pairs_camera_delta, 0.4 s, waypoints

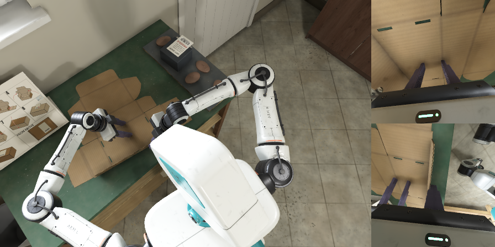R -136 91 1021, -42 48 77, 52 82 -23, 0. L -268 25 1110, 36 14 92, -52 -79 32, 54. Base. Camera 1052, 1 -39 -92

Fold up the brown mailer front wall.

R: position x=-25 y=-33 z=+25 rotation rx=-5.0 ry=+3.0 rz=-1.2 | L: position x=+1 y=+7 z=+9 rotation rx=-0.7 ry=-0.2 rz=-0.1 grip=+1 | base forward=+0 left=+0 turn_left=+0.0
